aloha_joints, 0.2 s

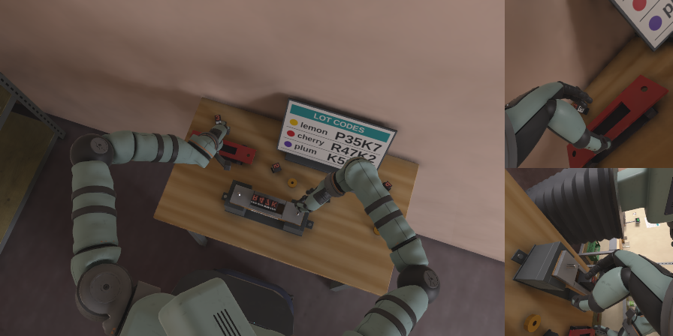R joints 52 41 -54 83 140 -95 -95, 423 -85 985, 17 45 -88, -91 42 4, 21, tips 13 16 104, 13 62 105, 6 37 62. L joints 77 50 -107 93 47 -50 109, 530 198 914, 0 0 -100, -100 1 0, 62, tips 12 -2 104, 20 -77 106, 6 -77 105. Torso joints 368. Base. Camera 101 -62 2256, 27 10 -96, 32 -95 -1
[1.351, 0.870, -1.873, 1.621, 0.823, -0.868, 1.911, 0.77, 0.012, -0.002, 0.104, 0.020, -0.077, 0.106, 0.006, -0.077, 0.105, 0.915, 0.718, -0.950, 1.457, 2.449, -1.666, -1.656, 0.26, 0.013, 0.016, 0.104, 0.013, 0.062, 0.105, 0.006, 0.037, 0.062, 0.368, 0.000, 0.000, 0.000]

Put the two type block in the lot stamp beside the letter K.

[1.351, 0.870, -1.873, 1.620, 0.824, -0.869, 1.911, 0.77, 0.012, -0.002, 0.104, 0.020, -0.077, 0.106, 0.006, -0.076, 0.105, 0.853, 0.781, -0.898, 1.500, 2.389, -1.555, -1.630, 0.27, 0.013, 0.016, 0.104, 0.013, 0.062, 0.105, 0.006, 0.037, 0.062, 0.368, 0.000, 0.000, 0.000]
